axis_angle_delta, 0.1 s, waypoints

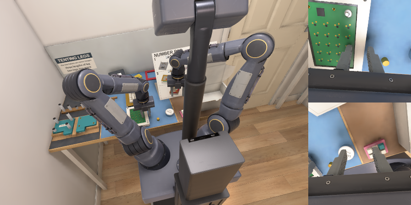R 310 -60 973, 0 0 -100, -27 -96 0, 50. L 283 139 886, 0 0 -100, -1 -100 0, 29. Base. Camera -325 138 1590, 70 -6 -71, -19 -98 -10

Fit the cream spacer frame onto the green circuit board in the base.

right position: 0.0 0.0 0.0; rotation: 0.16 -0.99 -0.05 0.3
left position: 0.0 -0.1 0.2; rotation: 0.33 0.94 -0.02 0.3
base: 0.0 0.0 0.0
